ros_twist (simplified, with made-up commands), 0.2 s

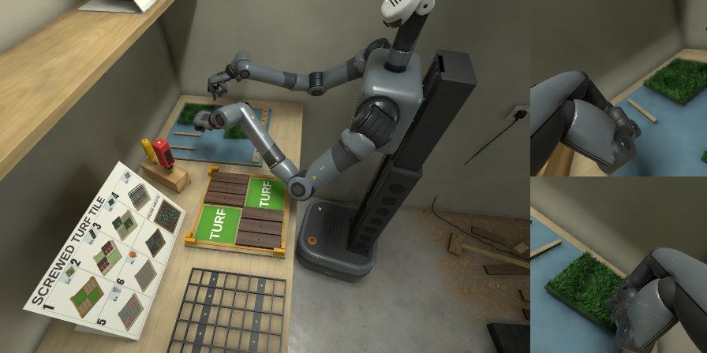R 765 -95 972, 18 15 -97, 94 26 22, 0, tips 23 43 81, 23 47 124, 6 44 75, -13 40 67. L 682 150 996, 23 -26 -94, -97 7 -25, 0, tips 35 -44 85, 22 -35 118, 6 -44 75, -13 -40 67. Base. Camera 182 886 1726, 20 -60 -77, -95 -32 0

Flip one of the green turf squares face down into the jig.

right_twist: {linear: {x: 0.091, y: -0.080, z: -0.022}, angular: {x: 0.23, y: -0.31, z: -0.46}}
right_gripper: {position: 0.000}
right_thumb: {thumb_x: 0.000, thumb_y: 0.000, thumb_z: 0.000}
right_index: {index_x: 0.000, index_y: 0.000, index_z: 0.000}
right_middle: {middle_x: 0.000, middle_y: 0.000, middle_z: 0.000}
right_ring: {ring_x: 0.000, ring_y: 0.000, ring_z: 0.000}
left_twist: {linear: {x: 0.161, y: -0.145, z: -0.072}, angular: {x: -0.22, y: -0.22, z: -0.09}}
left_gripper: {position: 0.000}
left_thumb: {thumb_x: 0.000, thumb_y: 0.000, thumb_z: 0.000}
left_index: {index_x: 0.000, index_y: 0.000, index_z: 0.000}
left_middle: {middle_x: 0.000, middle_y: 0.000, middle_z: 0.000}
left_ring: {ring_x: 0.000, ring_y: 0.000, ring_z: 0.000}
cmd_vel: {linear: {x: 0.000, y: 0.000}, angular: {z: 0.00}}
